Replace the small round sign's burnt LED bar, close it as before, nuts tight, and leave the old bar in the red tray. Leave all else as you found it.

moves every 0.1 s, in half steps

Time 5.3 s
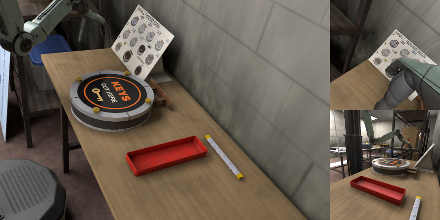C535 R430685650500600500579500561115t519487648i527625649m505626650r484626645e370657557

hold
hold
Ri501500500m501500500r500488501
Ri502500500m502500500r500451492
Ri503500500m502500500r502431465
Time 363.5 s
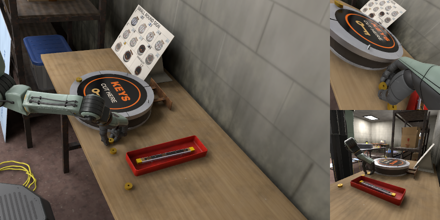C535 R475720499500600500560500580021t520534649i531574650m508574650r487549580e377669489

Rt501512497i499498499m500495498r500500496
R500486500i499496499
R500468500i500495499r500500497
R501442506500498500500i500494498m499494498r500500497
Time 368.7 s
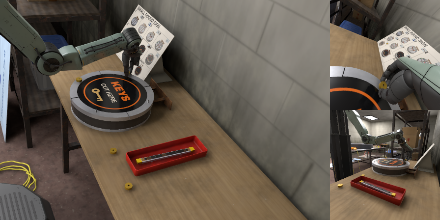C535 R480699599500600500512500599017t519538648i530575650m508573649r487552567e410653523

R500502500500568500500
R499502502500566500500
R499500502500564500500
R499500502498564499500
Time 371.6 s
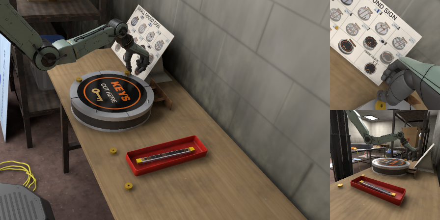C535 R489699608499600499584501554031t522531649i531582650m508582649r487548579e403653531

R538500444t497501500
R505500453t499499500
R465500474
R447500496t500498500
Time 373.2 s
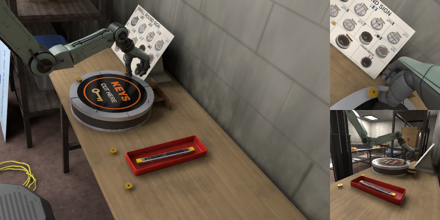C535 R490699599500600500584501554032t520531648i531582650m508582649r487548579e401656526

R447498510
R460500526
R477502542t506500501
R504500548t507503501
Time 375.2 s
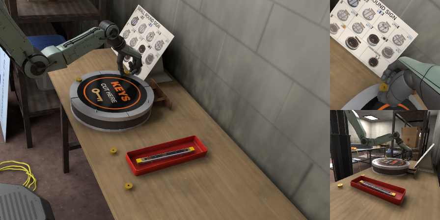C535 R480699602500600499584501554033t520529649i531582650m508582649r487548579e395659524

R521500548
R534498540
R544498517501500498500t499505500
R547498491
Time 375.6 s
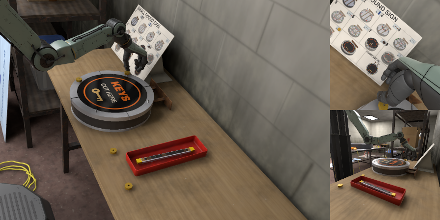C535 R486699609499600500585501553034t521529649i531582650m508582649r487548579e401654531

R543500464t498503500
R537500445
R505500453t499499500
R466500475t500498500
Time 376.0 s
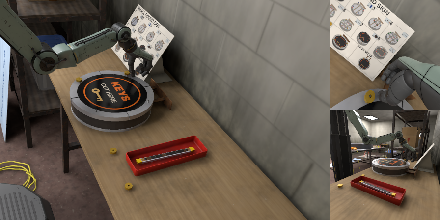C535 R492699599499600500585500553032t519531649i531582650m508582649r487548579e403655527

R446500498
R447500510
R461500526
R477500542t506500500
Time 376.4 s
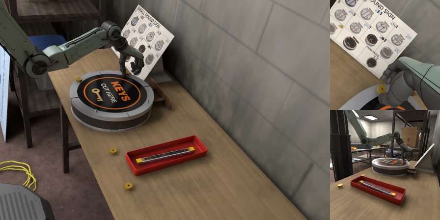C535 R482699602500600500584500554038t514525649i531582649m508582649r487548579e397659525

R502500547t508504500
R527500542t507507499
R544498520t504509499
R549498492t500505499
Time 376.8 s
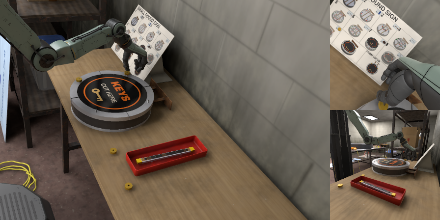C535 R488699608499600500584501554032t523531648i531582650m508582649r487548579e401654530

R544498467t498501500
R536498450t497498500
R504500455
R466500475
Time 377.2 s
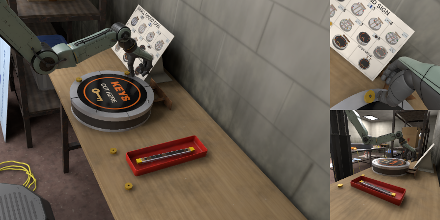C535 R492699599499600500585500553033t520530648i531582649m508582649r487548579e403655527

R446500498
R446500512t499500500
R460500526
R477502542t506500501
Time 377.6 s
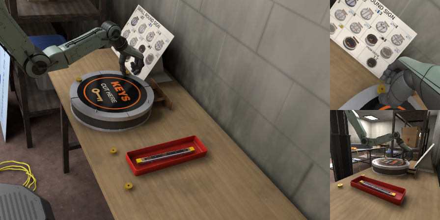C535 R482699601500600500584500553037t514525649i531582650m508582649r487548579e397659525

R504500548t507503500
R529500543t507507500
R544498520t503509499
R549498492t500508499
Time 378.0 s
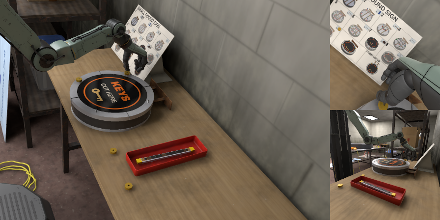C535 R486699609499600500584501554033t523530649i531582650m508582649r487548579e401654530

R544498467t498502500
R536498450t497499500
R504500455t498498500
R465500477
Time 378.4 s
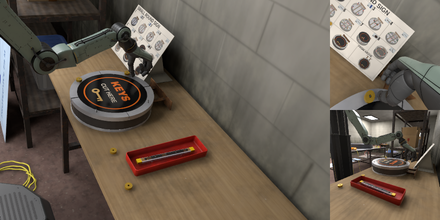C535 R492699599499600500585500553032t520531649i531582650m508582649r487548579e403655527

R446500498t499499500
R447500510
R461500526
R477500542t506499501
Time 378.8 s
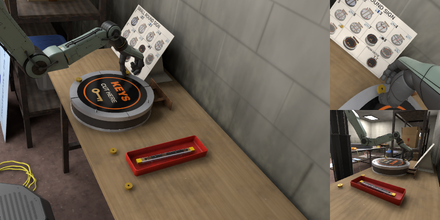C535 R482699601500600500584500554037t514525649i531582649m508582649r487548579e396659524

R504500548t508503500
R529500543t507507499
R543498522t503509499
R548498494t500506499
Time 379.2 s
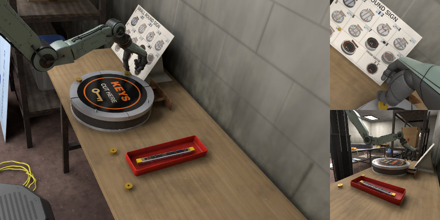C535 R487699608499600500584501554032t523531649i531582650m508582649r487548579e401654530

R544498467t498501500
R537498448t497499500
R504500455
R465500477
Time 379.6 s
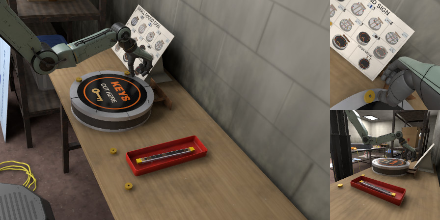C535 R492699599499600500585500553032t520531648i531582649m508582649r487548579e403655527

R440500496
R432500505t500499500
R448500506
hold
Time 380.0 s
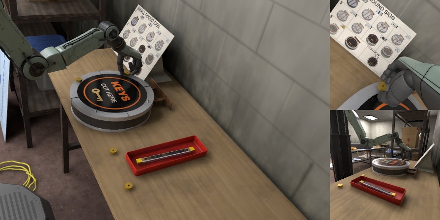C535 R480699599500600500585500553033t519530648i531582649m508582649r487548579e395660523

hold
hold
R506500523
R510500546
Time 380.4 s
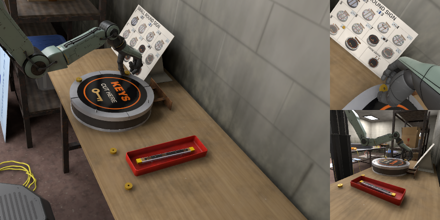C535 R481699603499600500584500554035t519527649i531582649m508582649r487548579e395659524

R522500546
R535500533t500503500
R547500510t499505499
R548500482t498505499
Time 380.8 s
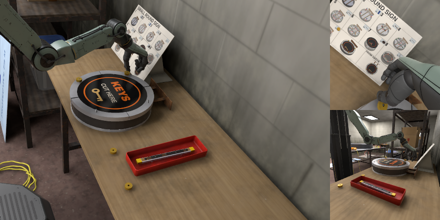C535 R488699608499600500584501554032t522531648i531582650m508582649r487548579e402654531

R542500456t498502500
R530498445t498499500
R494500459t500498500
R456500483
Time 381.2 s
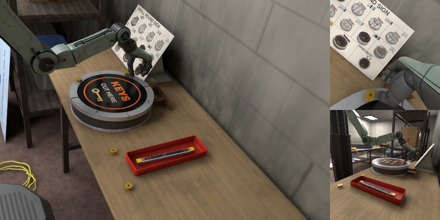C535 R491699599499600500585500553032t519530648i531582649m508582649r487548579e403655526

R443502503
R449500514
R465500530t504499501
R484500545t506501501
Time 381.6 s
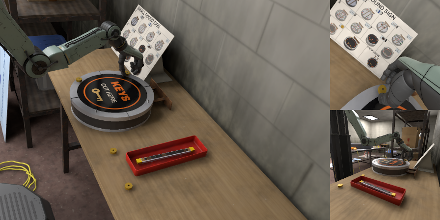C535 R482699602500600500584500554038t516525649i531582649m508582649r487548579e396659525

R512498547t507504500
R533500537t505508499
R547500512t502509499
R549498485t499506499
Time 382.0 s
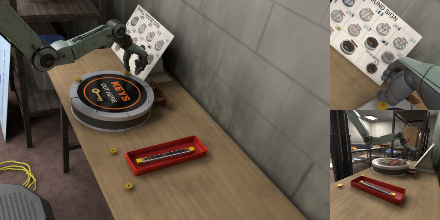C535 R488700608499600500584501554031t523532649i531582649m508582649r487548579e402654530

R542498459t497501500
R529498450t497498500
R492500461
R459500482
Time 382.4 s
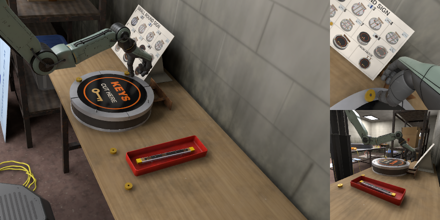C535 R491699599499600500584500553032t520531648i531582649m508582649r487548579e403655526

R444500501
R449500514
R466500533
R484500545t506500501
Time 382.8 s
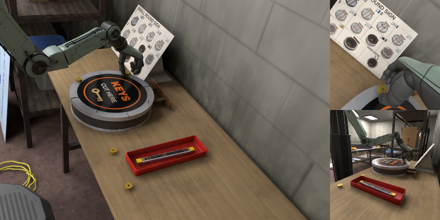C535 R482699602500600500584500554038t515525649i531582650m508582649r487548579e396659525

R512498547t507504500
R535500538t506507499
R546498514t502509499
R549498485t500507499
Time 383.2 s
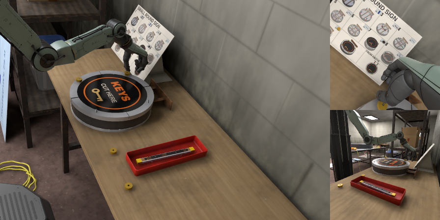C535 R488700608499600500584501554031t523531649i531582650m508582649r487548579e402654530

R542498459t497501500
R529498450
R492500461t498498500
R459500482t499498500
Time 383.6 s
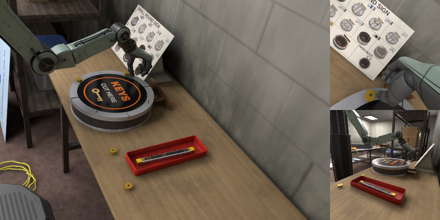C535 R491699599499600500585500553032t520531648i531582649m508582649r487548579e403655526

R444502501
R449500514
R466500533
R486500546t506501500
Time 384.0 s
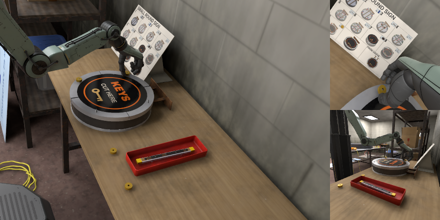C535 R482699602500600500584500554038t516525649i531582650m508582649r487548579e396659525

R512500547
R533500537t505508500
R545498511t502509499
R549498485t499507499
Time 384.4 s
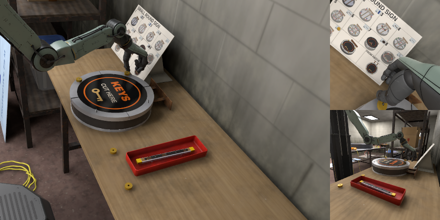C535 R488700608499600500584501554031t523532649i531582650m508582649r487548579e401654530

R543498461t497501500
R529498450t497498500
R492500461
R457500481
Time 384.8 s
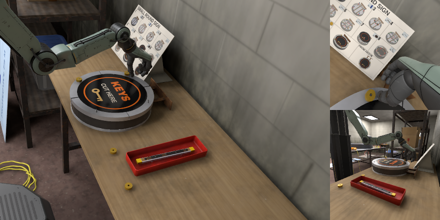C535 R491699599499600500584500553032t520531648i531582649m508582649r487548579e403655526

R436500498
R435500504
R457502507t503499501
hold
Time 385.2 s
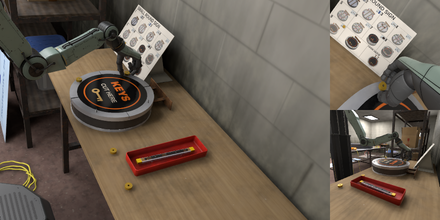C535 R480699599500600500585500553033t519530649i531582650m508582649r487548579e394660523

hold
hold
Rt500503500m500499501
Rt500506500i500497501m500496501
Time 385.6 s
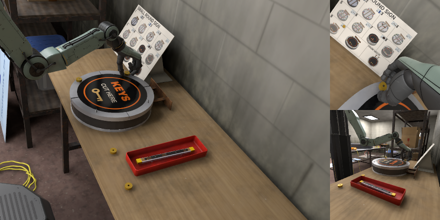C535 R480700599500600500585500553032t520531649i531582649m508582650r487548579e394660523

Rt500506499m500495500
R500500500t500506500i500495500m501494500
Ri500493500m501494500
Rt500499500i500494500m500495500
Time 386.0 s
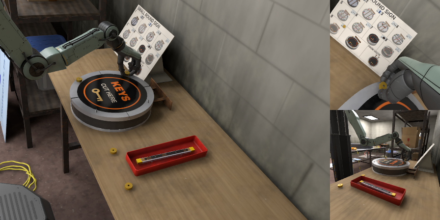C535 R480699599500600500585500553020t520536649i531576651m509574650r487548579e394660523

Ri500494500
Rt500510497i499496498m499496498
Rt501519495i499494497m500494497r500500497
Rt502521494i499493497m500493496r500500496
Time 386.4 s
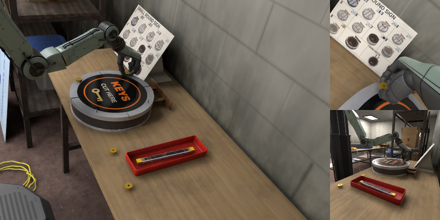C535 R480700599500600500585500553017t519537649i531575650m508572650r487548577e394660523

R500498500500502500500t502516496i499493498m500494498
R500498500500516500500r500500497
R500498500500532500500t502516496r500500497
R500498500500548500500i498492498m499493497r500500497
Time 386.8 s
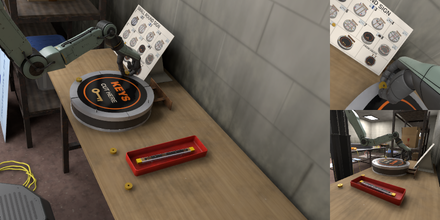C535 R480700599499600500592501538017t519538649i531575650m508573650r487548573e394660524

R501498503500560500500t502518494i498491497m499492496r500501497
R501498503498568499500t502520494i498490497m499491496r500501497
R502498501498572499500t503521493i499489496m500491496r500501497
R502498501500572500500
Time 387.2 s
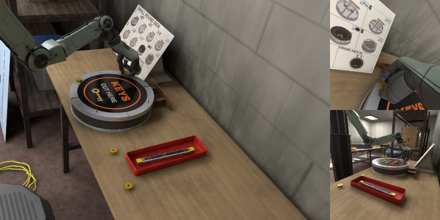C535 R480700599500600501599500488016t519538649i531574650m508572650r487550569e394657532

R502498501500574500500r500501498
R502498501497576501500
R501498503497576501500
R502498501498556499500i498491497r500502499
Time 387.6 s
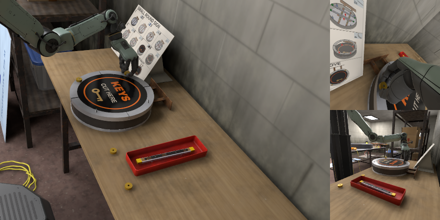C535 R480700600500600501578500437016t517538648i531574650m508573650r487551568e400647545

R502498501500526500500
hold
R503498499499500502500t507521494
hold
